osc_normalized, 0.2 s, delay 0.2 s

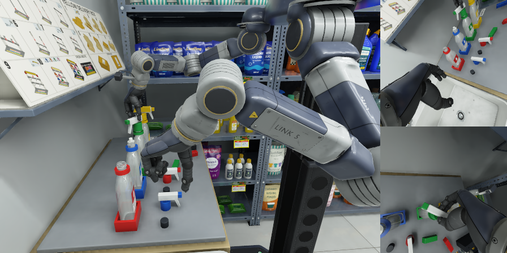R 570 -163 285, -20 18 -96, 73 -63 -27, 14, tips 15 32 124, 24 60 125, 6 62 125, -10 41 57, -21 41 51. L 408 310 301, 0 0 -100, -81 59 0, 57, tips 15 -11 125, 24 -83 126, 6 -83 126, -10 -40 66, -21 -39 59. Base. Camera 383 679 563, -5 -93 -36, -100 5 -1

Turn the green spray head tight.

[0.002, 0.000, -0.003, 0.001, -0.007, -0.030, 1.00, 0.000, 0.000, 0.000, 0.000, 0.000, 0.000, 0.000, 0.000, 0.000, -0.002, 0.008, -0.005, -0.002, 0.006, 0.001, 0.000, 0.000, 0.000, 0.000, 0.000, 0.000, -0.19, 0.000, 0.000, 0.000, 0.000, 0.000, 0.000, 0.000, 0.000, 0.000, 0.000, 0.000, 0.000, 0.000, 0.000, 0.000, 0.000, 0.000, 0.000]
